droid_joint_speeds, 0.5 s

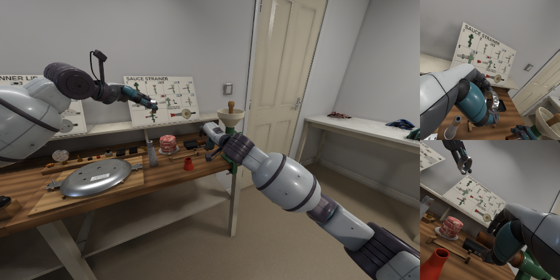R joints 90 33 -47 110 12 -49 46, 898 -21 995, 70 26 -66, 62 24 75, 49, tips 22 23 153, 30 92 155, 6 93 155. L joints 109 51 -44 100 68 -60 85, 887 197 1169, 31 -80 -51, -93 -36 0, 52, tips 21 -20 153, 30 -93 155, 6 -93 154. Torso joints 280. Base. Head -4 23. Camera 270 -6 1265, 92 -6 -39, -7 -100 0

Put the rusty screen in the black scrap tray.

[0.00, 0.00, 0.00, 0.00, 0.00, 0.00, 0.00, 0.91, 0.000, 0.020, 0.000, 0.000, -0.025, 0.000, 0.000, -0.024, 0.000, 0.00, 0.00, 0.00, 0.00, 0.00, 0.00, 0.00, 0.68, 0.000, 0.000, 0.000, 0.000, 0.000, 0.000, 0.000, 0.000, 0.000, 0.000, 0.000, 0.000, 0.000, 0.00, 0.00]
